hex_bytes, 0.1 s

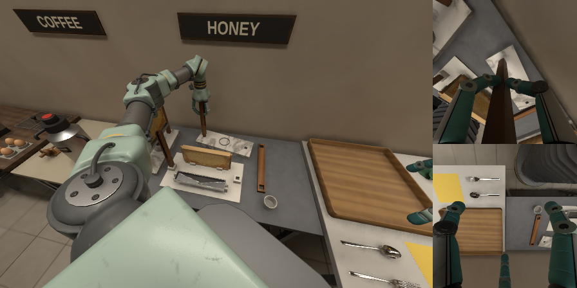R 435 278 103, 0 100 0, -75 0 66, 142, tips 0 -82 147, 71 41 147, -71 41 147. L -76 470 673, 1 100 1, 35 -1 94, 12, tips 0 10 144, 15 -8 145, -14 -7 145. Base. Head 41 47. Camera 676, 0 73 68, 100 0 0

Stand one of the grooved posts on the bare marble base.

8008008008008008000008008008008008008008008008007FB7F58287EB80A800EBE800800800800800800800800800800800800800800
